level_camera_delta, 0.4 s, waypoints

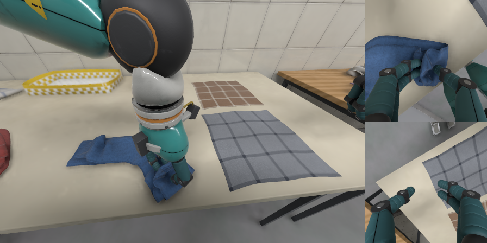R 354 123 175, 1 100 0, -94 1 33, 45, tips 0 -32 146, 12 30 147, -12 30 147. L -33 244 133, -3 100 3, 71 4 -71, 24, tips 0 23 145, 12 -18 146, -12 -18 147. Base. Head 0 40. Camera 1050, 0 64 77, 100 0 0

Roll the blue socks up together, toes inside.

R500500500500501500499t500500500i500500500m500500500 L496499504506500506518t500510500i500492500m500492500 B500500500 E500500
